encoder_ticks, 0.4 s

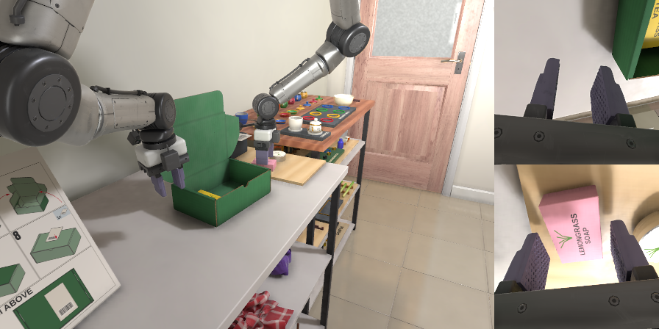R joints 4 46 -62 93 30 -56 29, 246 -292 50, 0 1 -100, 38 -93 -1, 64. L joints -4 39 -59 115 18 -72 49, 184 153 131, 1 -13 -99, -22 -97 12, 35. Torso joints 728. Base. Camera -389 576 457, 59 -72 -37, -78 -63 -1
2096,2569,1346,3106,2384,1412,2379,64,1998,2492,1372,3355,2256,1232,2607,35,728,0,0,2048

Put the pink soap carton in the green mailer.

2098,2544,1342,3053,2377,1440,2365,58,1998,2492,1372,3355,2256,1232,2606,35,728,0,0,2048
